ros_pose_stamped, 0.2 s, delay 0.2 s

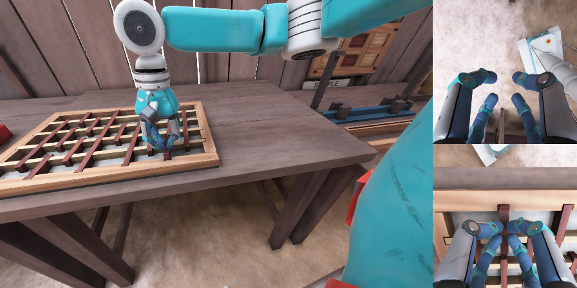R 434 -174 54, -5 5 -100, 97 23 -3, 12, tips 0 -13 122, 13 0 122, 0 13 123, -15 0 122. L 389 303 226, -1 0 -100, 41 -91 0, 31, tips 0 22 123, 22 0 123, 0 -22 123, -22 0 123. Base. Head -43 38. Camera 140 -59 278, 58 -54 -61, -68 -73 0
right_pose: {position: {x: 0.4341, y: -0.1738, z: 0.0543}, orientation: {x: -0.619, y: -0.784, z: -0.006, w: 0.034}}
right_gripper: {position: 0.0119}
right_thumb: {thumb_x: 0.0000, thumb_y: -0.0126, thumb_z: 0.1217}
right_index: {index_x: 0.0127, index_y: 0.0000, index_z: 0.1222}
right_middle: {middle_x: 0.0000, middle_y: 0.0127, middle_z: 0.1227}
right_ring: {ring_x: -0.0147, ring_y: 0.0000, ring_z: 0.1225}
left_pose: {position: {x: 0.3887, y: 0.3027, z: 0.2262}, orientation: {x: -0.978, y: -0.209, z: 0.005, w: 0.000}}
left_gripper: {position: 0.0310}
left_thumb: {thumb_x: 0.0000, thumb_y: 0.0223, thumb_z: 0.1232}
left_index: {index_x: 0.0225, index_y: 0.0000, index_z: 0.1230}
left_middle: {middle_x: 0.0000, middle_y: -0.0221, middle_z: 0.1230}
left_ring: {ring_x: -0.0222, ring_y: 0.0000, ring_z: 0.1229}
base: {forward: 0.0000, left: 0.0000, turn_left: 0.000}
head: {pan: -0.752, tilt: 0.658}

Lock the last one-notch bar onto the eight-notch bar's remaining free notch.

right_pose: {position: {x: 0.4326, y: -0.1738, z: 0.0324}, orientation: {x: -0.622, y: -0.783, z: -0.008, w: 0.004}}
right_gripper: {position: 0.0000}
right_thumb: {thumb_x: 0.0000, thumb_y: 0.0100, thumb_z: 0.1059}
right_index: {index_x: -0.0190, index_y: 0.0000, index_z: 0.0962}
right_middle: {middle_x: 0.0000, middle_y: -0.0202, middle_z: 0.0956}
right_ring: {ring_x: 0.0178, ring_y: 0.0000, ring_z: 0.0969}
left_pose: {position: {x: 0.3887, y: 0.3025, z: 0.2263}, orientation: {x: -0.978, y: -0.209, z: 0.005, w: 0.000}}
left_gripper: {position: 0.0313}
left_thumb: {thumb_x: 0.0000, thumb_y: 0.0232, thumb_z: 0.1226}
left_index: {index_x: 0.0228, index_y: 0.0000, index_z: 0.1227}
left_middle: {middle_x: 0.0000, middle_y: -0.0223, middle_z: 0.1227}
left_ring: {ring_x: -0.0222, ring_y: 0.0000, ring_z: 0.1226}
base: {forward: 0.0002, left: 0.0000, turn_left: 0.000}
